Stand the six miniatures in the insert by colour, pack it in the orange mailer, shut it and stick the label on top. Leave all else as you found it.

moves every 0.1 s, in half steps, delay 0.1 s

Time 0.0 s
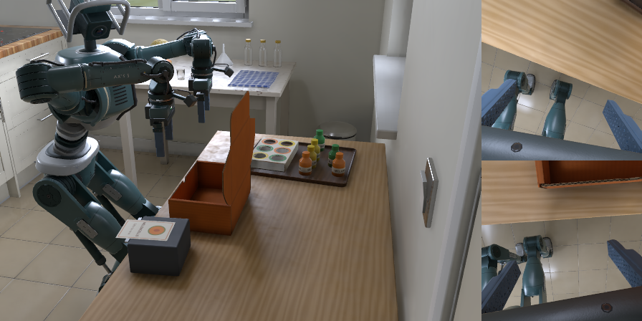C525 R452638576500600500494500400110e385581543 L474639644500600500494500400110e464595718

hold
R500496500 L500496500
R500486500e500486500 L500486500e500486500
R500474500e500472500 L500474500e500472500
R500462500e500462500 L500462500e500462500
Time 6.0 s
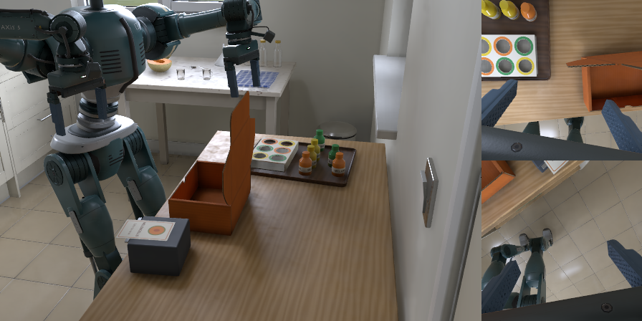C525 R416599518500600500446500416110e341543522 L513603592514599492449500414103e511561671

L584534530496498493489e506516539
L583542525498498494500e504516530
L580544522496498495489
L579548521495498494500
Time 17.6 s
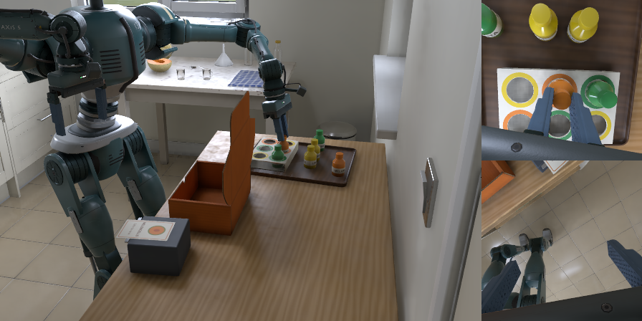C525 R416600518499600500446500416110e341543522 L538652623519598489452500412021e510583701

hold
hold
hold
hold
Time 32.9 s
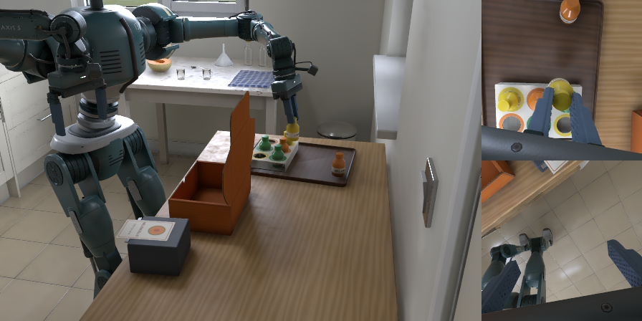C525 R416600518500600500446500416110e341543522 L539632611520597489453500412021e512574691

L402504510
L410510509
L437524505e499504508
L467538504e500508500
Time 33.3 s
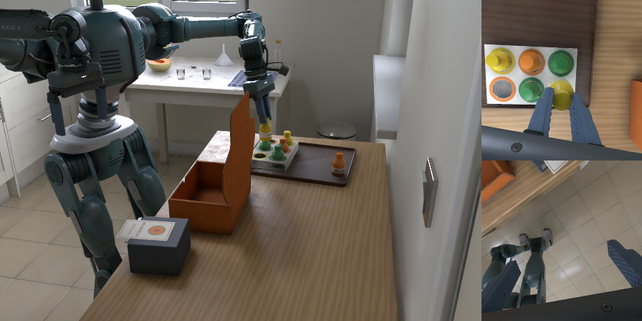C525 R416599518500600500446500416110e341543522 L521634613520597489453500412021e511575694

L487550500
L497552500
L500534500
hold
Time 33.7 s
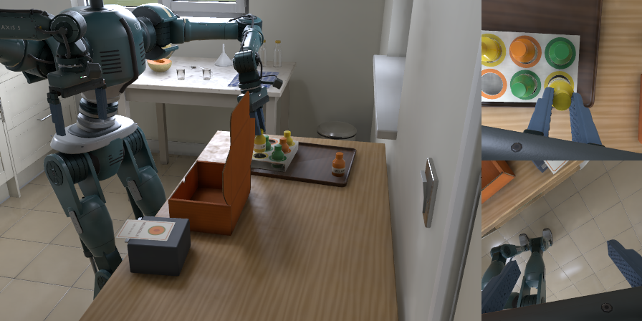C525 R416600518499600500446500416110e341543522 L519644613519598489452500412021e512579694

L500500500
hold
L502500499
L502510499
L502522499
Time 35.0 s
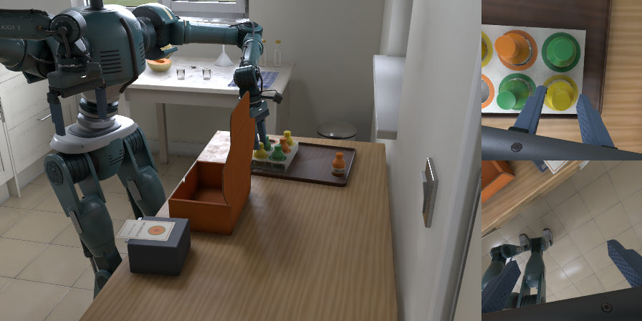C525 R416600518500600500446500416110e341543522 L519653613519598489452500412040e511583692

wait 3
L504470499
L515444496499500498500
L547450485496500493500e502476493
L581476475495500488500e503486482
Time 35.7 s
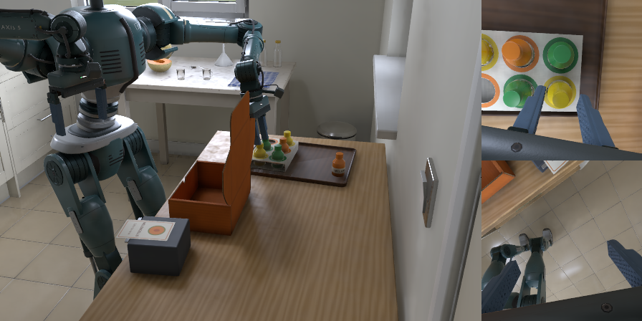C525 R416599518500600500446500416110e341543522 L522646612521597489452500412040e512580693

L601492469494500487500e504496476
L607500467491500486500e503504475
L609500465491500486500e504506463
L610500467493500485500e503506459
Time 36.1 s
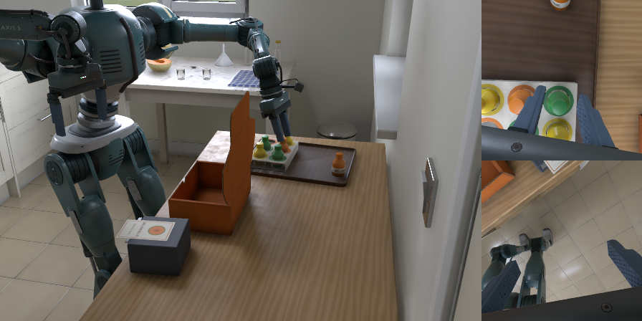C525 R416599518500600500446500416110e341542521 L543644605529594484452500412040e512580686

L610500467492500484500e501512458
L610498467492500484500e499512452
L610498467491500486500e498514437
L603498468491500486500
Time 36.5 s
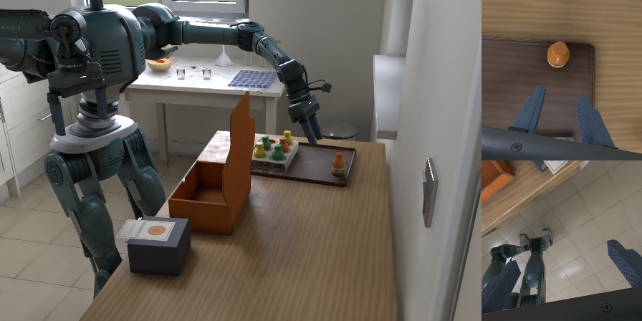C525 R416599518500600500446500416110e341543522 L566644598539590479452500412040e512582675

L563500479
L522502492498500494500
hold
hold
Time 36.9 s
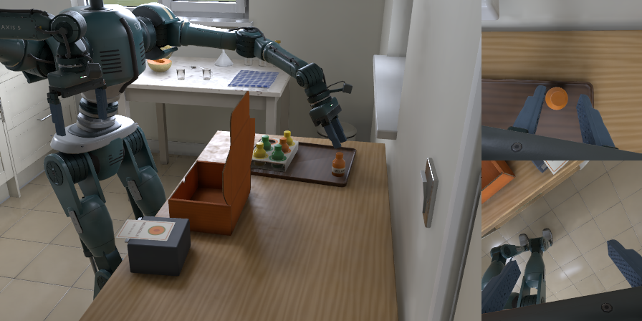C525 R416600518500600500446500416110e341543522 L577644595544587476452500412040e511584669

L500520500
L502538499500500500492
L500548500
L500542500
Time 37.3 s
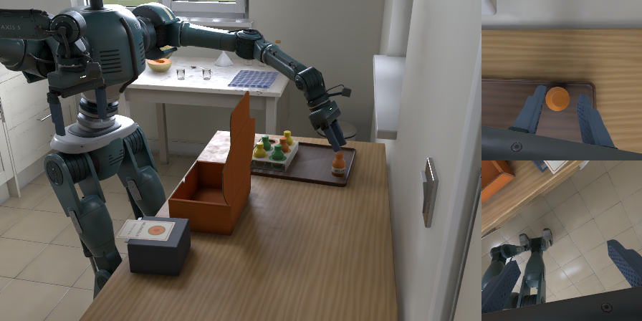C525 R416600518500600500446500416110e341543522 L578649595544587476452500412032e511587668

L500528500
hold
hold
L498500501500500500485
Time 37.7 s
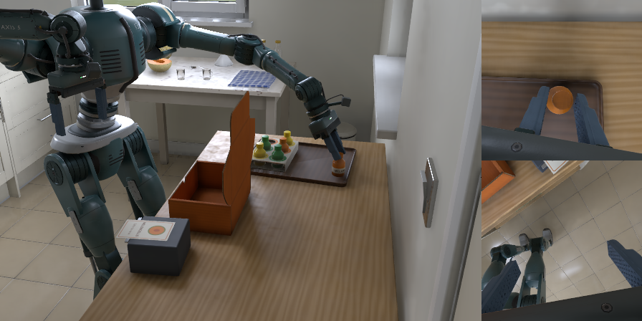C525 R416600518500600500446500416110e341543522 L578654595544586476452500412032e510589667

hold
hold
hold
hold
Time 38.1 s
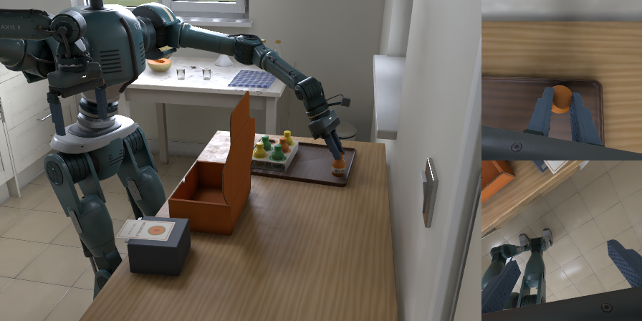C525 R416600518500600500446500416110e341543522 L578654595544586476452500412021e510589668

hold
L500462500
L500426500
L500406500e509450514
L493414504e507450518
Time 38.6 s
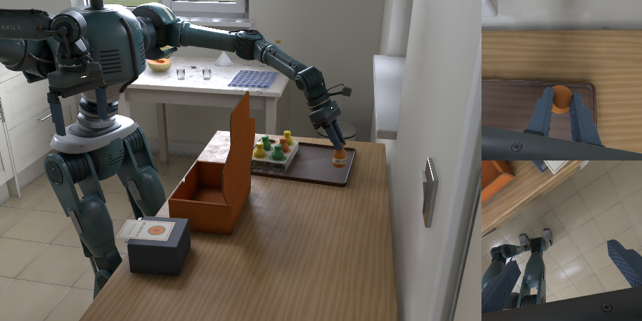C525 R416600518499600500446500416110e341543522 L577642595544586476452500412021e512583670

L478434521
L459458539
L442482558
L426494568
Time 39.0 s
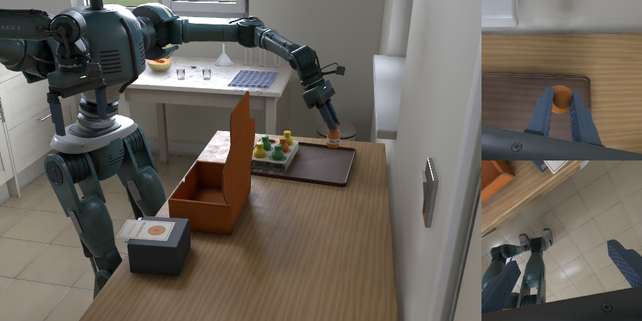C525 R416600518500600500446500416110e341543522 L570632602544586476452500412021e513577683

L420500573
L422500575e482494595
L422502575e478494590
L420502573e470494584
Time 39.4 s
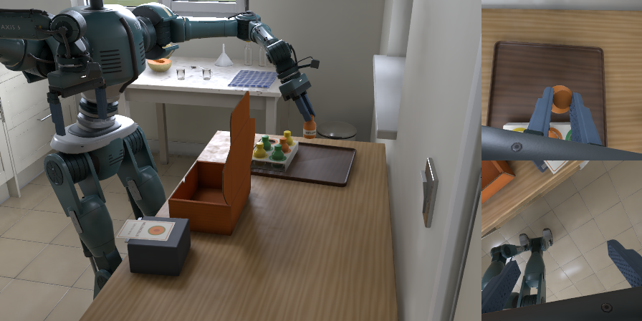C525 R416599518500600500446500416110e341543522 L553631618545586476452500412021e509576704

L420504573
L420502573
L423504573
L428508570
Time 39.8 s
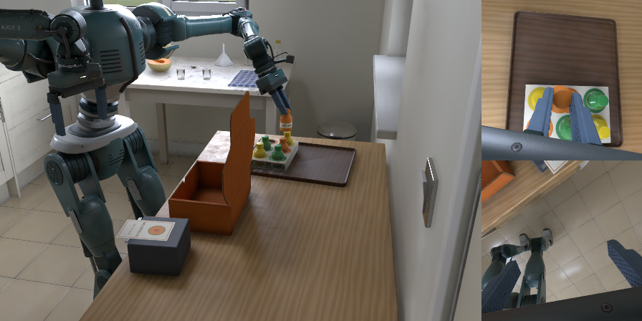C525 R416600518500600500446500416110e341543522 L537632634544586476452500412021e501576721

L445522550
L469538528
L486552511
L495556504
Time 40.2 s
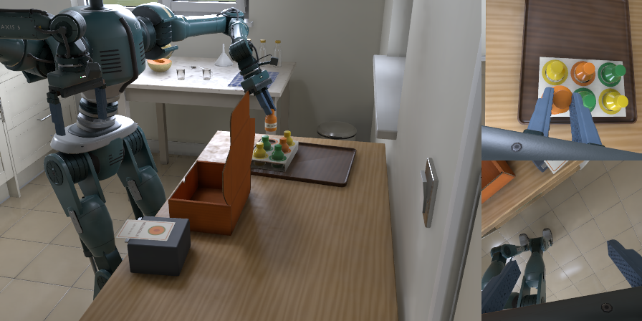C525 R416600518500600500446500416110e341543522 L529639641544586476452500412021e496578728

L500538500
hold
hold
hold
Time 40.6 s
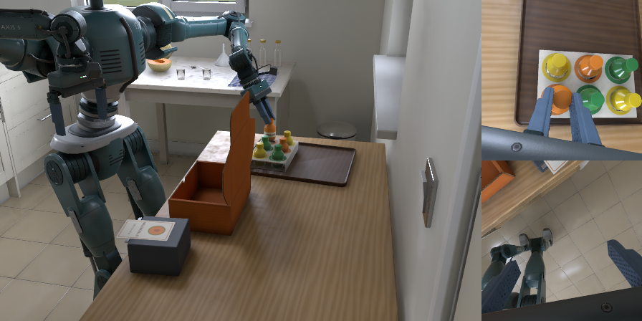C525 R416600518500600500446500416110e341543522 L528644641544587476452500412021e496580728

L501510502
L503522503
L501532502e505500493
L502538499e506504492
L502534499
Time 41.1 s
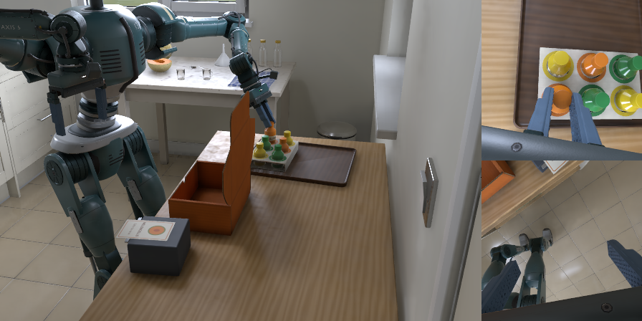C525 R416599518500600500446500416110e341543522 L529649642544586476452500412021e497581727

L500526500500500500519
L500512500
hold
hold
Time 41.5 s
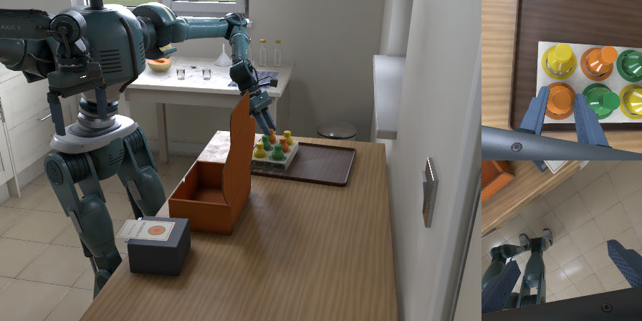C525 R416600518500600500446500416110e341543522 L529653642544586476452500412040e498582726

hold
hold
L498474501
L498448501
L500432500
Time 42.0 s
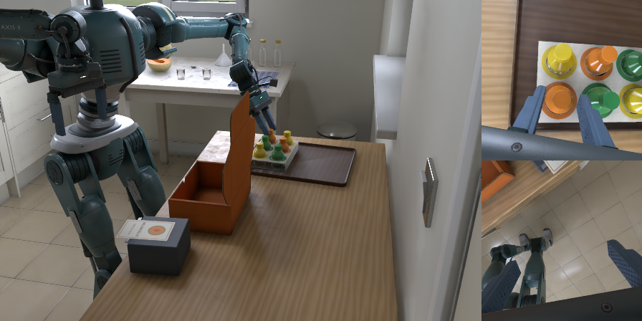C525 R416600518499600500446500416110e341543522 L529650642544586476452500412040e497580727

L500432500
L500456500
hold
hold
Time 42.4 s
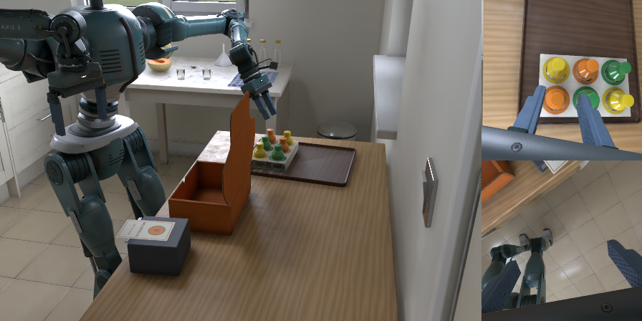C525 R416600518500600500446500416110e341543522 L529639642544587476452500412040e496578729

hold
L500500500 B500500505
B501498519
B502496537
B503495549
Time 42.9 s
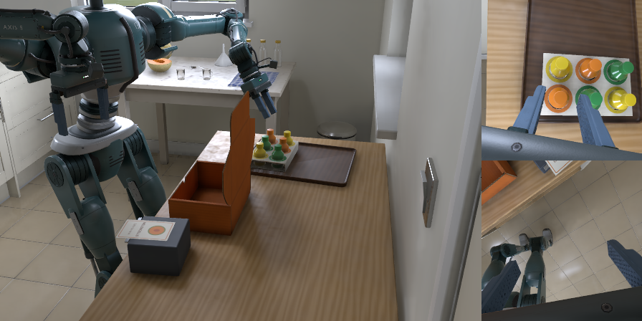C525 R420599519500600500449500414110e347543518 L528639646545587478456500410040e491578733

B503495551
B502496542
B501498524
hold
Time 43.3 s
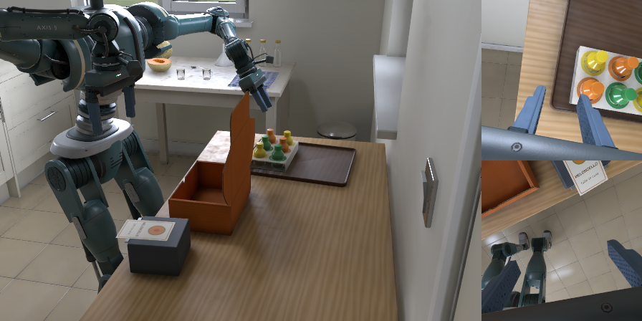C525 R436600521499600500461499408110e362543511 L526639662547586484468500405040e478578743

hold
hold
hold
hold
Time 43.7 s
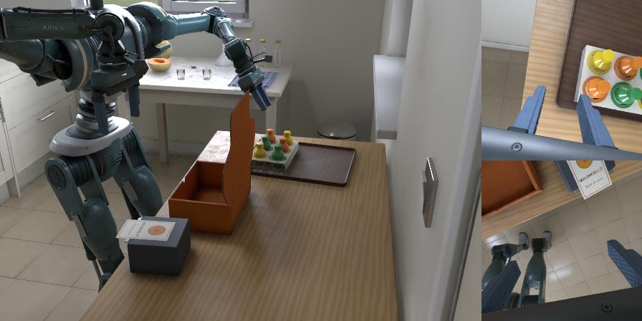C525 R436600521500600500461500408110e362543512 L526639662548586484468500405040e479578742

R488542492493498495500
R478582482488496492500
R475594482488494489500e461598480
R480584485488494489500e462554498
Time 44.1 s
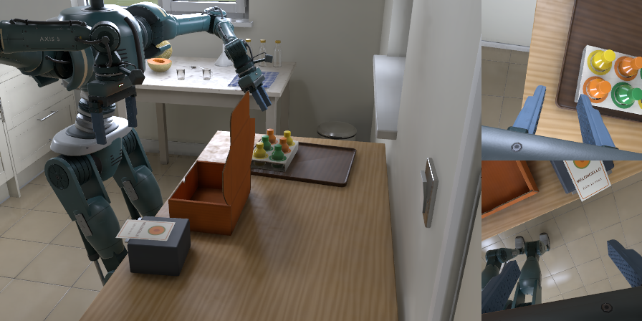C525 R433611519503600494463496407110e356556508 L526639662547587484468500405040e479578742

R486578493487496490500e472500510
R487578497484496490500e483484511
R496572511487496490495e499506498
R509558524491496492500
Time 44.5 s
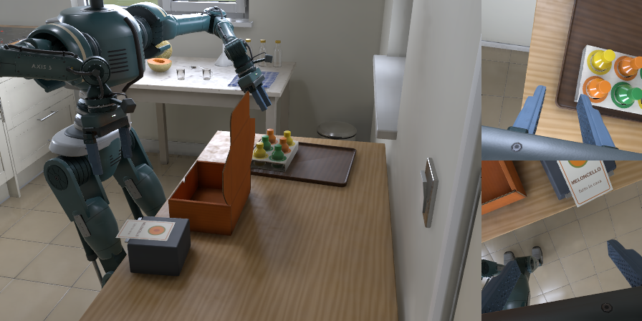C525 R430628518512598484466489407110e353557510 L526639662547587484468500405040e479578742

R524542535493496495488
R530526540
R530514540497500497500
R535510546497500497492e560650500
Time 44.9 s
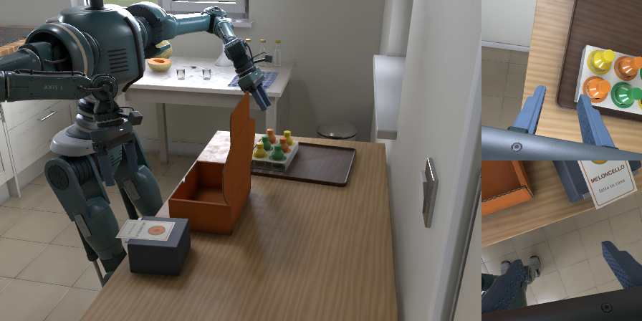C525 R435636525515597481468487406097e359583505 L526639662547587484468500405040e479578742

R552506563e599638507
R565502579497498497492e628612514
R568500584496498498500e640570517
R567502585496498498491e637534519
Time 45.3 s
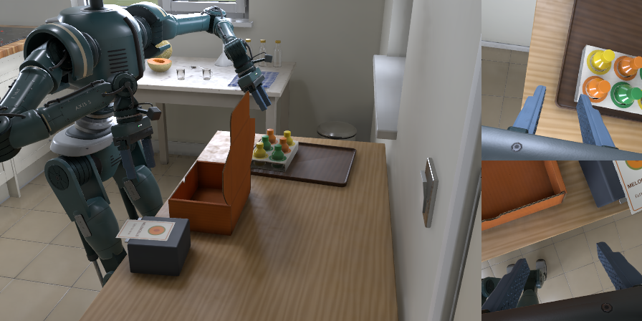C525 R447637539518596479468486406081e384607507 L526639662548587484468500405040e479578742

R568502584497498497500e630510523
R566502583497498497492e622494526
R566502583497498497500e619480532
R566504583497498497492e613468537
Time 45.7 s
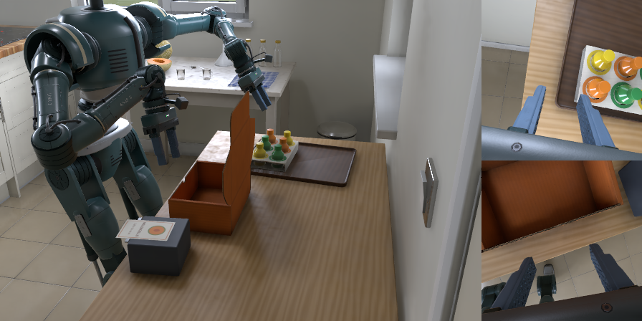C525 R461637557520595476469483407065e411606513 L526639662548586484468500405040e479578742

R566504583e608458543
R566502583499498498492e602450549
R564502582497498497500e595444556
R564502582497498497491e588440563
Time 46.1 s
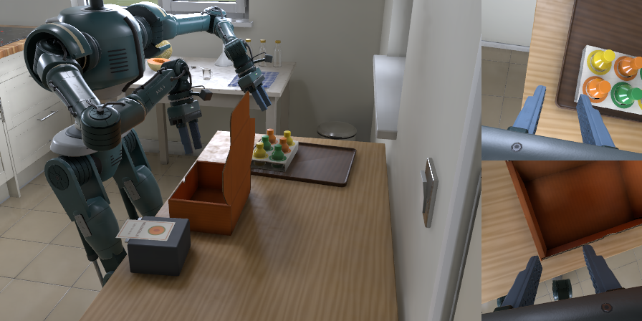C525 R476638575521594474469481407048e434596524 L526639662548587484468500405040e479578742

R564502582497498497500e580448572
R566504578497498497492e565468573
R567506569
R570508554499498496500 L507504496498500504496
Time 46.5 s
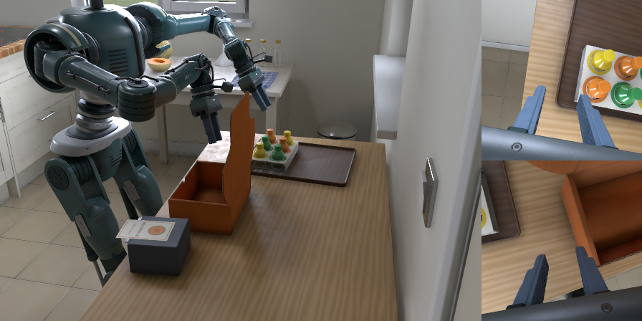C525 R490639591523593472470480407032e449588540 L526639662548587484468500405040e479578742

R573512539 L524518485493500511500
R576518523 L541530477490502519497
R580524507 L547534475488502523500
R582526493500500500497 L547534475486502521497
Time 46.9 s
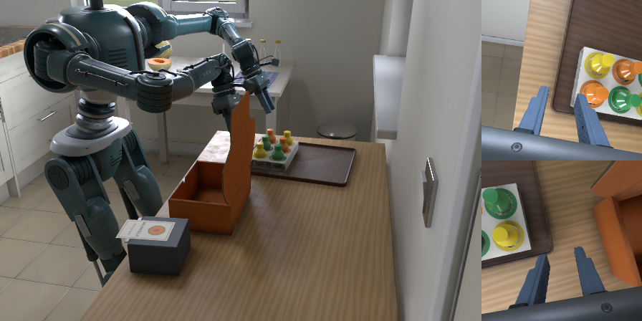C525 R506642598525593471470479407032e454589551 L532643659539590479468492406033e483579738

R583528484 L544534475486500521500
R569524483 L538528480490500519500
R537514488 L521514488493500511500
hold
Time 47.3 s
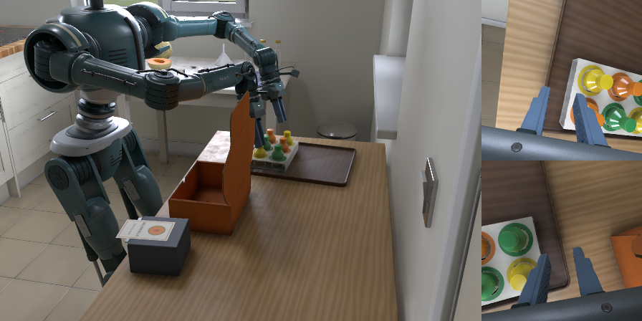C525 R522647596524593471470479407029e456590558 L541650654525593472470479407030e488582732

hold
hold
R502502499
hold
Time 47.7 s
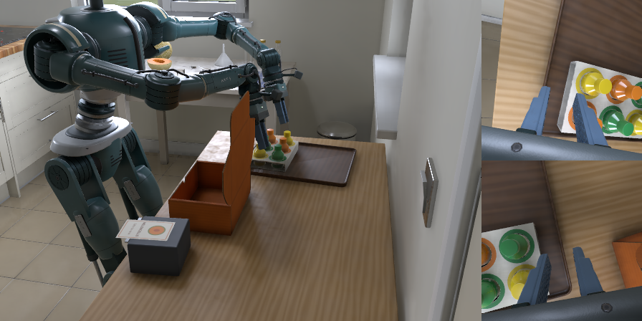C525 R522647595525592471470479407029e456591557 L541650654525592471470479407030e488582732

hold
R499522498e499502498 L500522500516500495500
R499546496 L501544502531502490500
R501556492 L500552500532502489500
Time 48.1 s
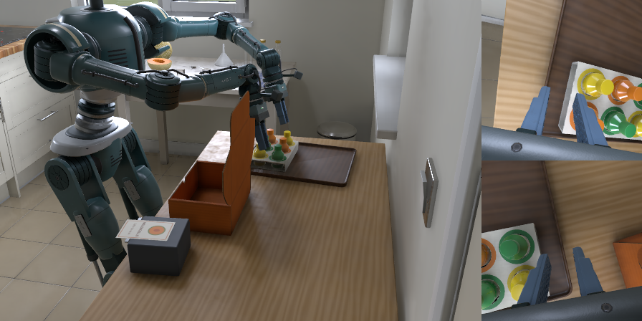C525 R522650595525592471470479407029e456592558 L541653654527594478469487406030e491583729

R501552494500498500500 L500548500526500491500e524508463
R500546500 L497544500516500495500
R500540503 L499536496
R501524507 L498524494
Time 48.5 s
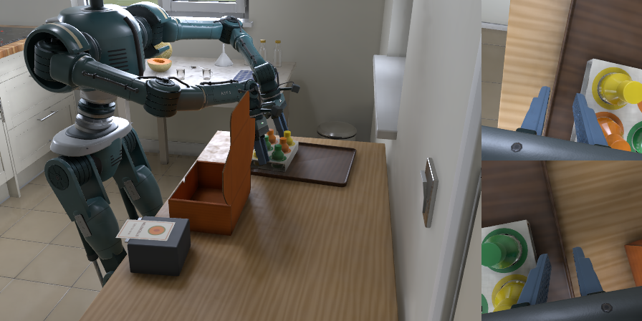C525 R522661594525593471471479407029e455597559 L541662654532594493468504405030e494585723

R505508512 L497508490
R504500515 L495502488
R505500512 L494500487
R505500512 L494500487498500501500
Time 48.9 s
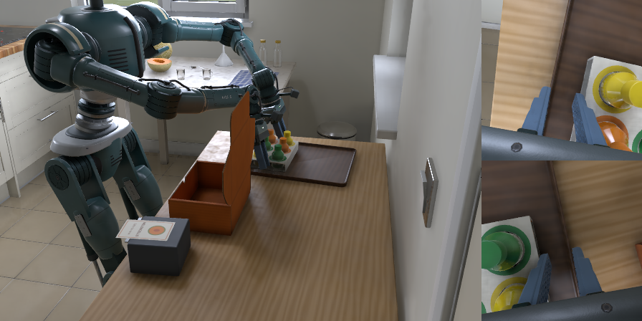C525 R522663596525592471470478407027e455598562 L540664653533594494469504405028e495586721

R503500510503500500503
hold
hold
hold
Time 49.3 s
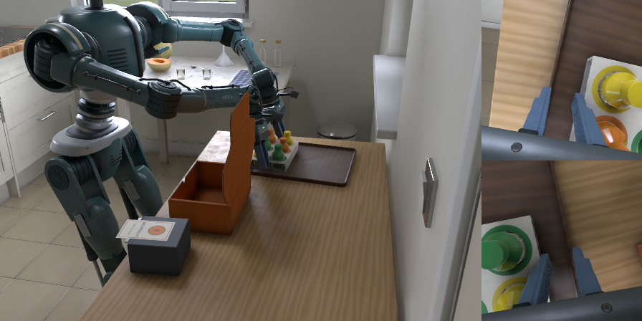C525 R523663596524592471470478407028e455598562 L540664653533594494470505405028e495586721

hold
R502476512 L495478488
R500458510 L494460489
R502462512 L495462488
R500482513
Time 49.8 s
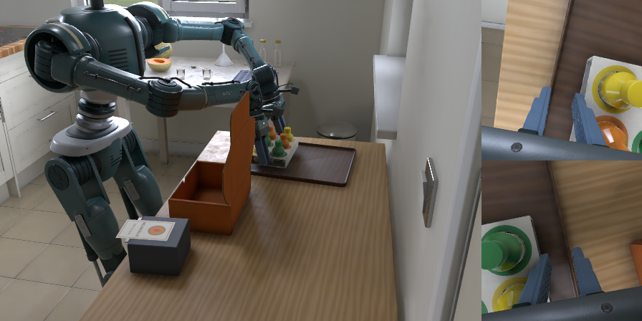C525 R523658596524592470470478407028e456595561 L540660653532594494470505405028e495584722

R502492512
R502494512 L497494487
hold
R499488514503498497500 L494488489
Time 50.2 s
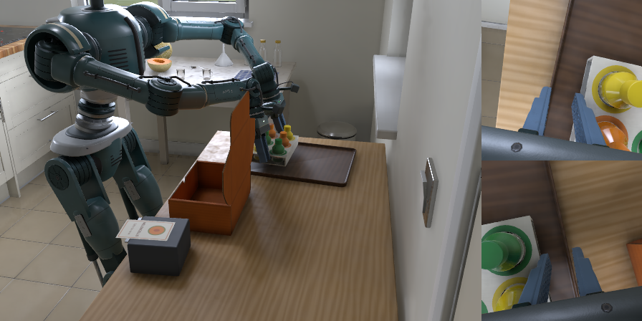C525 R523658596524592470470478407028e456595561 L540659653532594495470505405028e495584722

R492466519 L483466496
R485440523503496497500 L473442502496500501500
R477430526503494497500e505466488 L464428506496498501500e487470529
R470432527e503464485 L457430507497498500500e486470530
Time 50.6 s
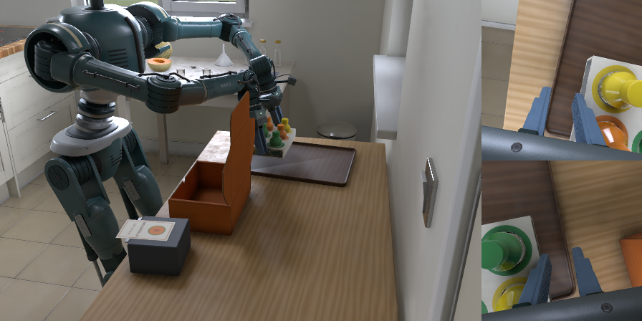C525 R520649598525592471472478407028e456591558 L536650655532595495471505404028e492580727

R464440522504494499500 L450442502497498500500
R455452511504494499500 L441454494496496501500
R448468499506494498500 L431468482496496501500
R440482490509492498500 L422480471496496501500
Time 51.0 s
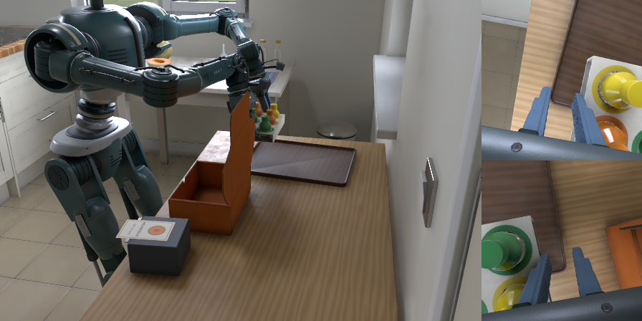C525 R510640599527592473475479405028e455587551 L525641656533594496475504403028e489577731

R437492479512492498500 L419490461496496501500
R438496471513492497500 L419494455496496501500
R444498463513492497500 L427496446496496501500e530498455
R453498456513494497500 L437496438493496501500
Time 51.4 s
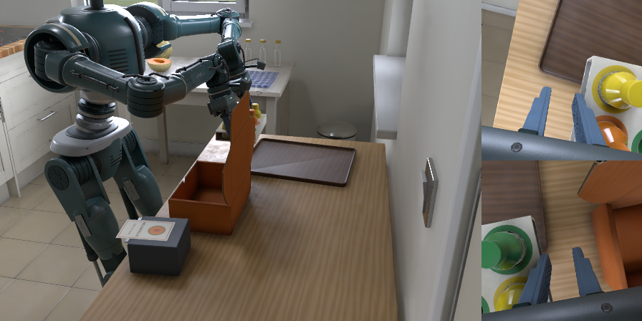C525 R498639591529594480481486403028e446589536 L509640649533594497480504402028e493578725

R465500448514494499500e443500428 L449498431493496501500
R474502443514494499500 L458498426496496501500
R481500436513494497500 L466498417496496501500
R485500432513492497500 L471498410494496502500
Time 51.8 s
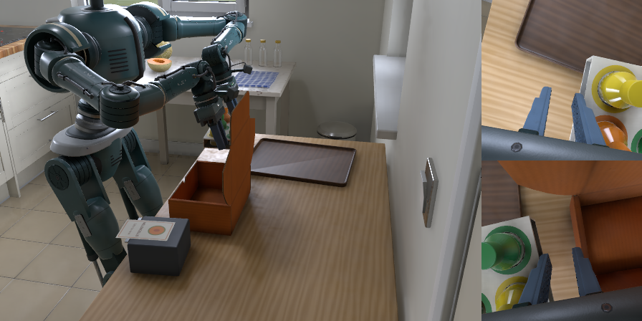C525 R491640577531594489484494402027e433590521 L500641635533594497484503401027e501579710

R489500429512492498500 L472498409493496501500
R489500429510492497500 L473498411494496499500e518506402
R489500429506492498500 L473498411496496501500e513500402
R489498429504492499500 L475496409496496501500
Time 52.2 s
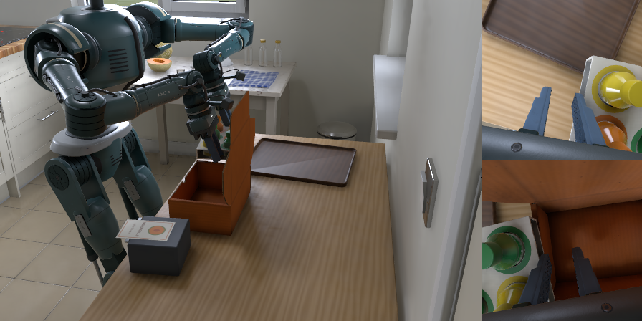C525 R489641560532595495488499401027e417589510 L495641618532595498489502401027e505580689

R489498429504492499500 L475496409496496501500
R489498436e448486478 L476496417494496499500
R493496467502496499500 L484496446
R497496497 L493494475
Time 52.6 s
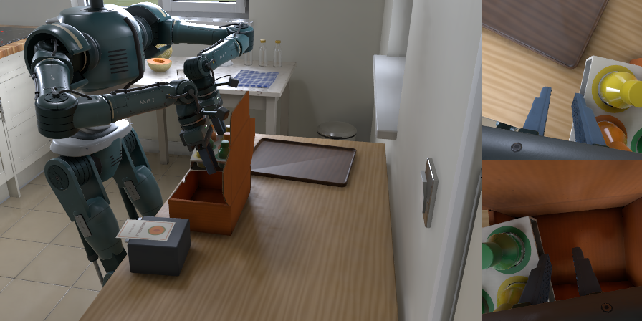C525 R486642545532595496491499400027e407587506 L491642604533595499492501400028e504582674

hold
hold
L497494490497502500500
hold
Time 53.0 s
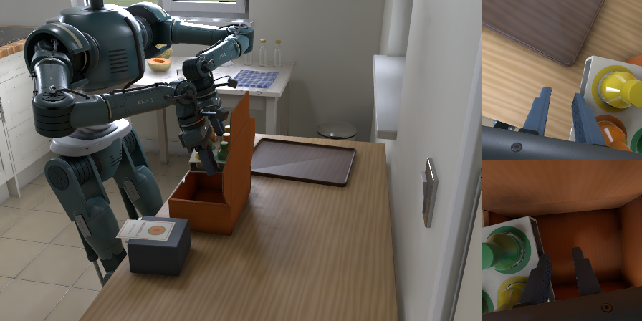C525 R486642545532595496492499400027e407587506 L490642604533595499492501400027e504582673

B500499498
B501497496
L500494490 B501496494
B501494493
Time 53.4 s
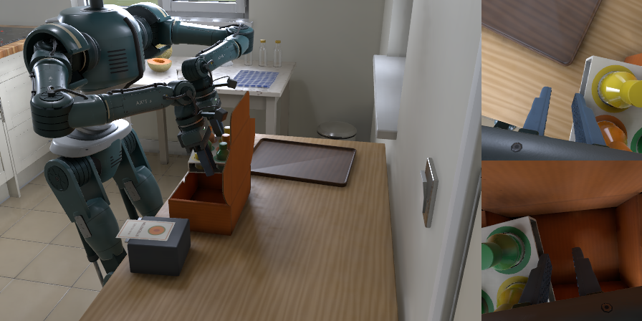C525 R485642543532595496491499400027e405587505 L490642602533595499491502400027e504582671

B501493491
B502492490
B502492488
B502491488
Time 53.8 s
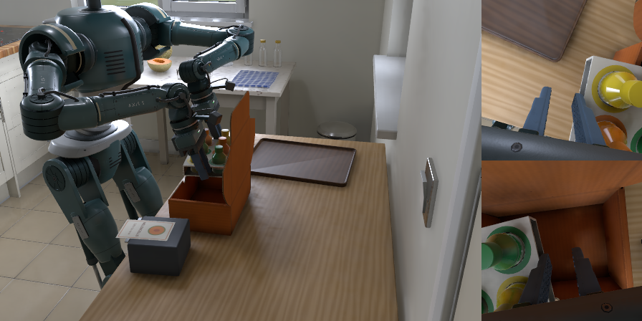C525 R482642538532595495488499401027e401587501 L488642596533595498488502401027e504582665

B502490487
B503489487
B503490486
B502490487
